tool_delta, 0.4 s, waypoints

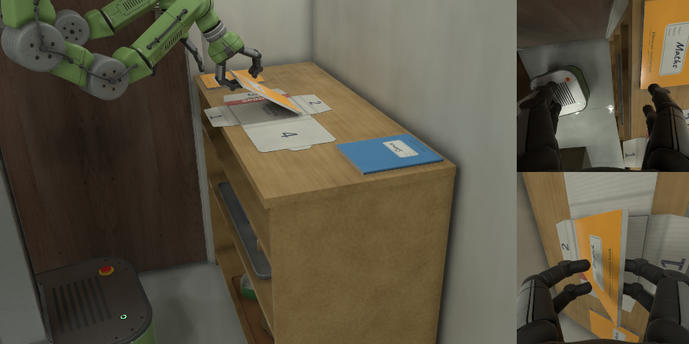R -51 453 1493, 47 87 13, -84 49 -23, 32, tips 18 -23 131, 18 24 130, -18 24 130, -18 -24 130. L -274 470 1720, 1 100 0, 99 -1 12, 126, tips 18 74 147, 18 -74 147, -18 -74 147, -18 74 147. Base. Camera 545, -2 44 90, 100 5 0

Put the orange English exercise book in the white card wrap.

R500535530494501500510t500495500i500507502m500508502r500494502 L500500500500500499500r500500500 B500500500
